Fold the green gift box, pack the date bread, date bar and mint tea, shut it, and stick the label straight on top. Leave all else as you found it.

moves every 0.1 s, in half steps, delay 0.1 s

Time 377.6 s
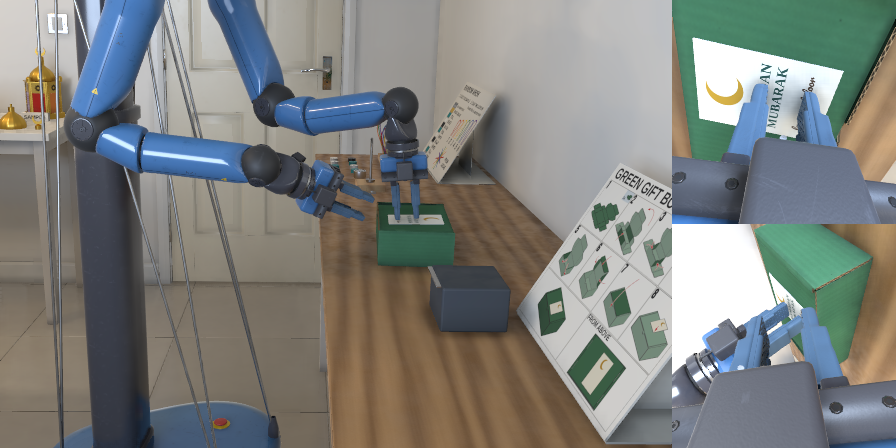C515 R519594629586540532458591501030e390555619 L541606656511599500401511502028e468554700

R499500496 L500504500
L500494500
L503478500
L504456499
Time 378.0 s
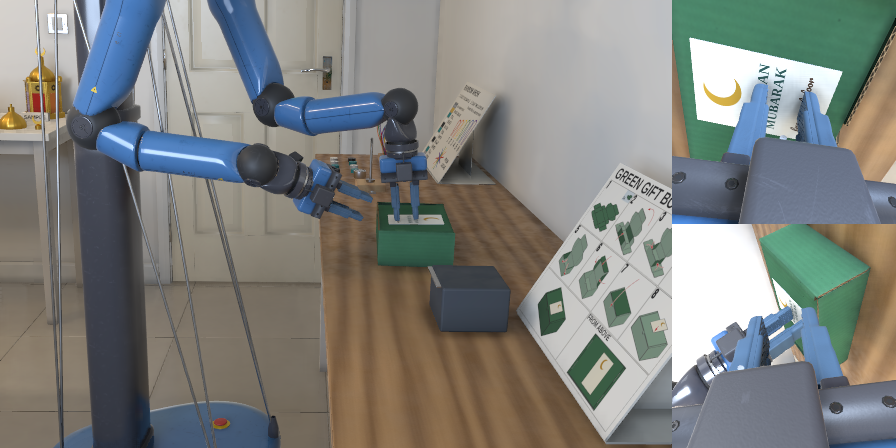C515 R518594627586540532458591501030e390555622 L541606656510599500401510502028e468554700

L505450516
L508460554
L510470587
L512472603
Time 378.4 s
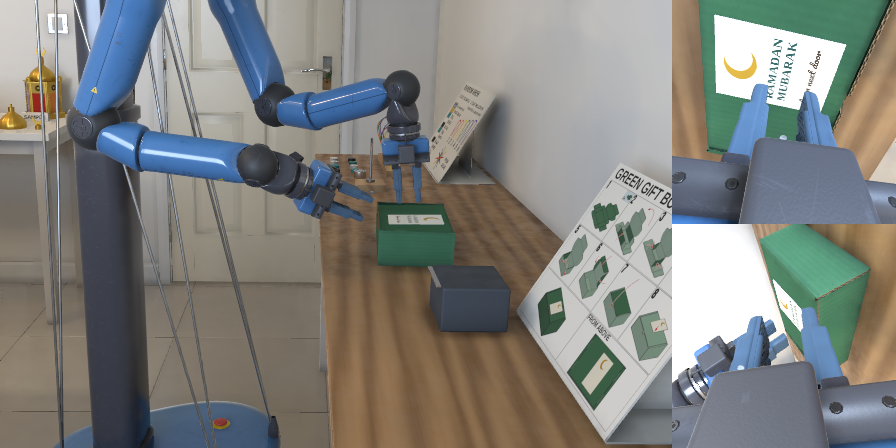C515 R518594626586540532458591501030e390555622 L542597661511599500401511502028e469554702

L513472608
L514472605
L512474593
L510478573
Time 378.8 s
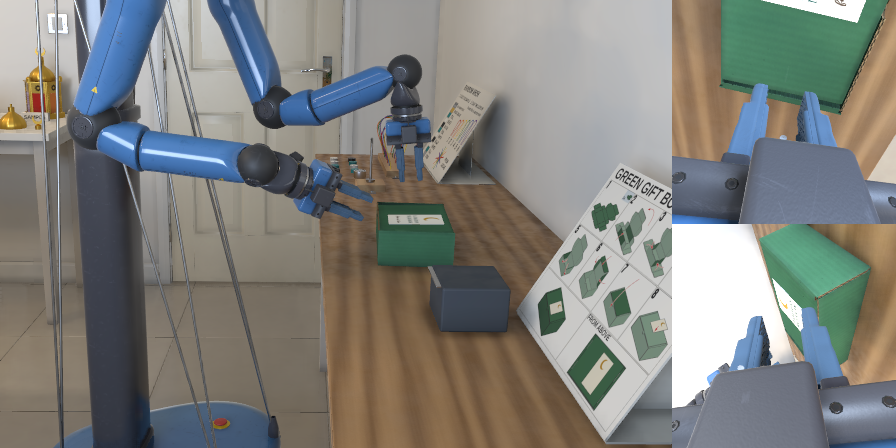C515 R518594627586540532458591501030e390555622 L545591685511599499401511502028e467557711

L506486548
L501494522
hold
hold
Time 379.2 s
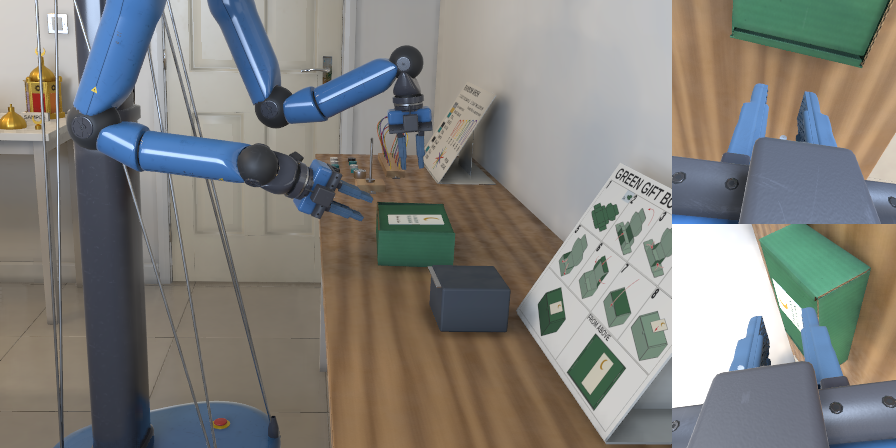C515 R518594627586540532458591501030e390555622 L547587696511599499401511502028e468557714

hold
hold
hold
R499500498
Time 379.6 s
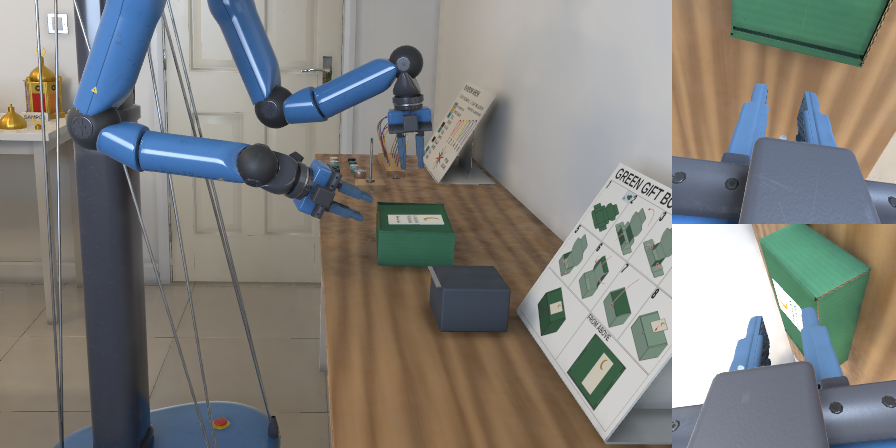C515 R518594627586540532458591501030e390555622 L546587696511599500401511502028e468557714

hold
hold
hold
hold
